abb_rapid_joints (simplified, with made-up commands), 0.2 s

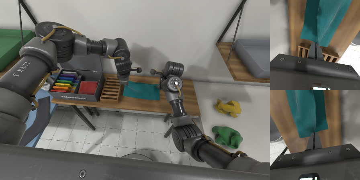R joints 27 -8 -16 90 20 -104 -92, 592 -104 77, 22 16 -96, 97 0 22, 2. L joints 88 11 -114 79 -62 -7 69, 598 112 79, 19 0 -98, -98 0 -19, 2. Torso joints 794. Base. Head 6 54. Camera 122 7 680, 58 6 -81, 10 -99 0
T_ROB_R: MoveAbsJ [27.3,-8.3,-15.8,89.7,20.2,-104.0,-92.3], v10, fine, tool0;
T_ROB_R: g_MoveTo 1.7;
T_ROB_L: MoveAbsJ [88.0,10.6,-113.7,78.9,-62.1,-7.3,68.8], v10, fine, tool0;
T_ROB_L: g_MoveTo 2.0;
Set_torso [794.0];
Set_base [0.0,0.0,0.0];
Set_head [5.7,54.5];

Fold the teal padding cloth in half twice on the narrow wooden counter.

T_ROB_R: MoveAbsJ [28.8,-7.8,-17.2,86.2,19.9,-101.9,-90.9], v80, fine, tool0;
T_ROB_R: g_MoveTo 0.0;
T_ROB_L: MoveAbsJ [87.1,9.5,-114.3,74.6,-60.9,-6.3,66.1], v100, fine, tool0;
T_ROB_L: g_MoveTo 5.1;
Set_base [-0.1,0.0,0.0];
